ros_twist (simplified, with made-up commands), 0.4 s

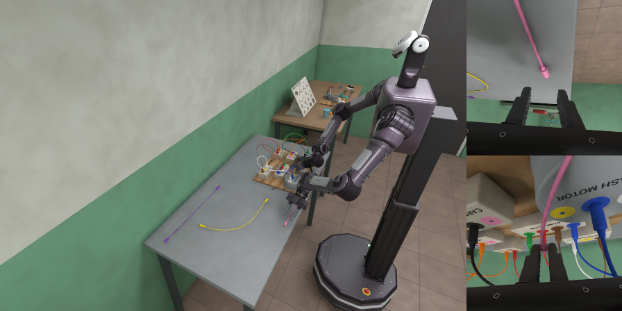R 516 -59 101, 72 -33 -61, 41 91 0, 11. L 429 323 51, 27 73 -63, -95 32 -3, 36. Base. Camera 232 1292 1095, 39 -74 -56, -90 -44 -4

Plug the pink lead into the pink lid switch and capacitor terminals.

right_twist: {linear: {x: 0.000, y: 0.000, z: 0.000}, angular: {x: 0.00, y: 0.00, z: 0.00}}
right_gripper: {position: 0.000}
left_twist: {linear: {x: 0.000, y: -0.001, z: -0.001}, angular: {x: 0.05, y: 0.04, z: -0.05}}
left_gripper: {position: 0.036}
cmd_vel: {linear: {x: 0.000, y: 0.000}, angular: {z: 0.000}}
